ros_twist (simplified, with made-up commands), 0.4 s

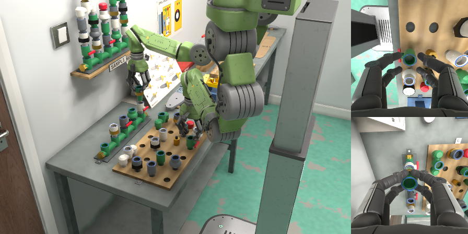R 605 -148 174, 0 0 -100, -100 0 0, 2, tips 19 -9 144, 18 9 145, -18 16 146, -18 -16 146. L 289 -35 77, 0 0 -100, 100 0 0, 33, tips 19 24 147, 18 -24 146, -18 -24 146, -18 24 146. Base. Camera -179 1073 904, 37 -76 -53, -90 -44 0

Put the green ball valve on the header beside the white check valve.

right_twist: {linear: {x: -0.002, y: 0.001, z: -0.001}, angular: {x: 0.00, y: 0.00, z: 0.00}}
right_gripper: {position: 0.000}
right_thumb: {thumb_x: 0.000, thumb_y: 0.000, thumb_z: 0.000}
right_index: {index_x: 0.000, index_y: 0.000, index_z: 0.000}
right_middle: {middle_x: 0.000, middle_y: 0.000, middle_z: 0.000}
right_ring: {ring_x: 0.000, ring_y: 0.000, ring_z: 0.000}
left_twist: {linear: {x: 0.000, y: 0.000, z: 0.000}, angular: {x: 0.00, y: 0.00, z: 0.00}}
left_gripper: {position: 0.033}
left_thumb: {thumb_x: 0.000, thumb_y: 0.000, thumb_z: 0.000}
left_index: {index_x: 0.000, index_y: 0.000, index_z: 0.000}
left_middle: {middle_x: 0.000, middle_y: 0.000, middle_z: 0.000}
left_ring: {ring_x: 0.000, ring_y: 0.000, ring_z: 0.000}
cmd_vel: {linear: {x: 0.000, y: 0.000}, angular: {z: 0.000}}
